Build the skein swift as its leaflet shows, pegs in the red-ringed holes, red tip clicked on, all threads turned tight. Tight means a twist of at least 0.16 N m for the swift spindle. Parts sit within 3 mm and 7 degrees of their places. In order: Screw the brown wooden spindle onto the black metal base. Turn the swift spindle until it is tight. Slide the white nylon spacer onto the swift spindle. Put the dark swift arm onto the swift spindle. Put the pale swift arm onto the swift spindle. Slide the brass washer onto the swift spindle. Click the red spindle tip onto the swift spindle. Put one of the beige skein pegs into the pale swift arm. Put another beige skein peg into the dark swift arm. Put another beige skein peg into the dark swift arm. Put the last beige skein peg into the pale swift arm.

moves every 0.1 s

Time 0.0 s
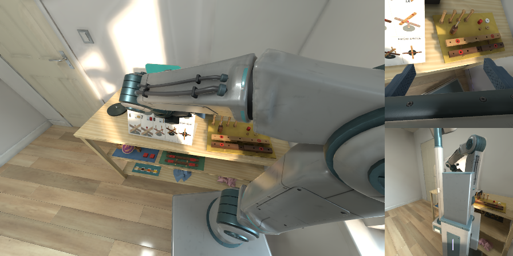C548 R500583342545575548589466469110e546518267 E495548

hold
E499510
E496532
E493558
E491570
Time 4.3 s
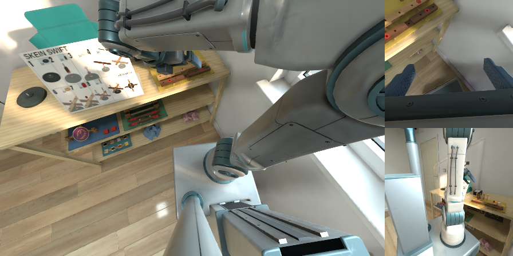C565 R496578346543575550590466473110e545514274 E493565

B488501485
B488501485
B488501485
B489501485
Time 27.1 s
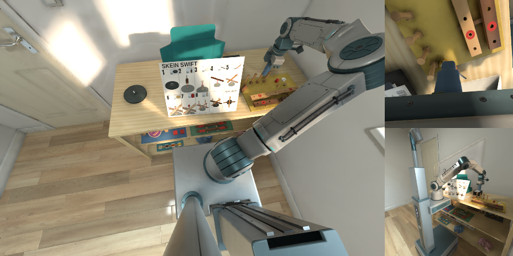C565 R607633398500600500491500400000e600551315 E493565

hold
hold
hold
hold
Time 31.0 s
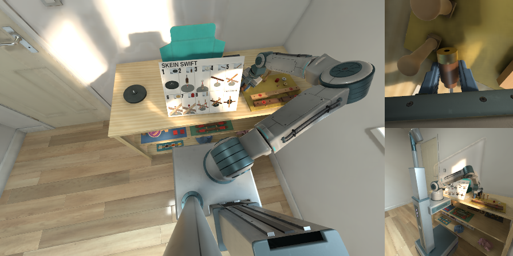C565 R589666402490599512563516424029e611570318 E493565

R501488498
R503476496
R506467492
R509464486
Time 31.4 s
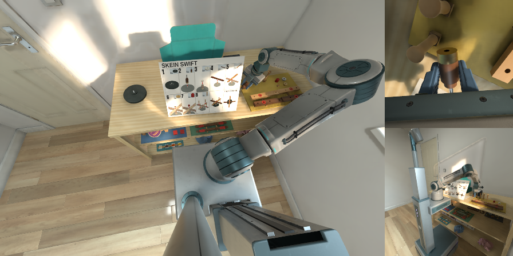C565 R590658400490599512563516424029e611565314 E493565

R514465477e499475471
R517466469499500500500e499474465
R515466463498500499500
R509465462497500498500
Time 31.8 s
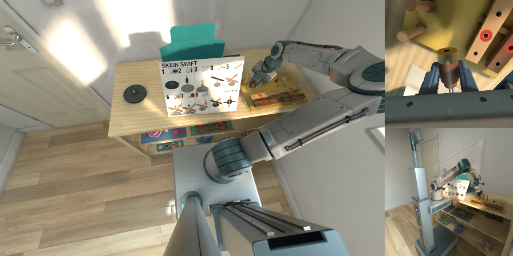C565 R596645389491599511563515424029e610555301 E493565

R501464462497500498500
R493463463496500497500
R487463465496500497500
R482463467495500497500
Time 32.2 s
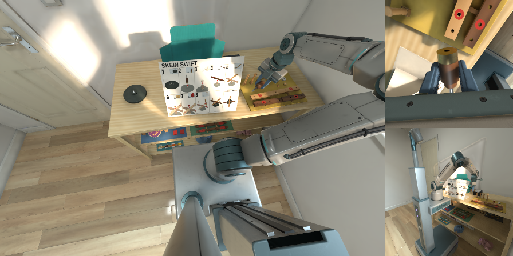C565 R594630374495600507564509423029e604543287 E493565

R480465469495500497500
R480468472496500497500
R483475477497500498500
R488481483497500498500
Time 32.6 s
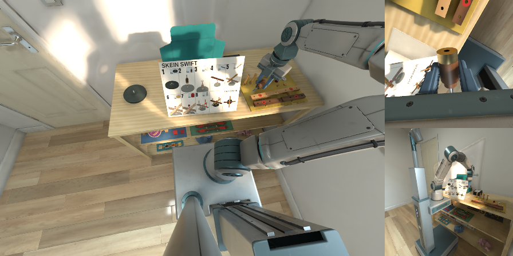C565 R586618363499600502564502423029e595533278 E493565

R494490492
hold
R500500500
hold
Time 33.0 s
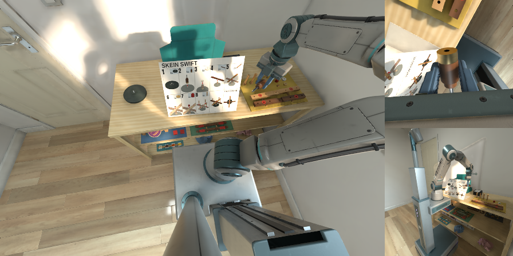C565 R584616360500600500564500423029e592532277 E493565

hold
R500499500
R499495501
R495489504
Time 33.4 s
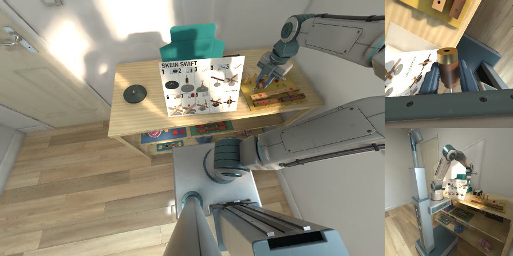C565 R584615361500600500564500423029e592532277 E493565

R491481507500501500500
R486473510
R481465511e483488506
R475461512e478486507
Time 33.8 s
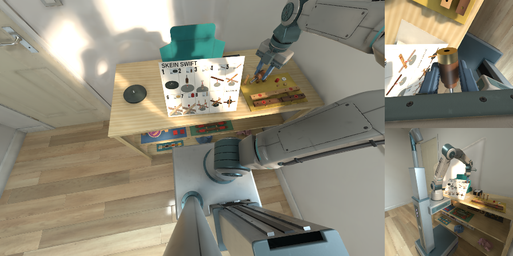C565 R579605364500600500563500422029e588529279 E493565

R471460512e474485507
R468462511e471485507
R467464510e468484507
R466468508e465484506
